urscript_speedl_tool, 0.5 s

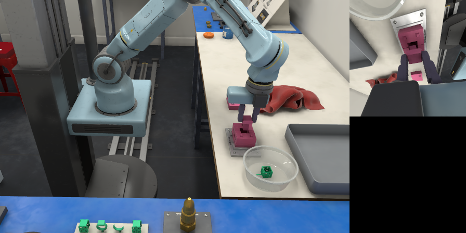R 224 490 696, -2 100 -1, -100 -2 2, 27. Camera 583, 1 58 82, 100 -2 0

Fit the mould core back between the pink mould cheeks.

speedl(in_tool([0.000, 0.000, 0.012, 0.00, 0.00, -0.02]), a=5)
rq_move(172)
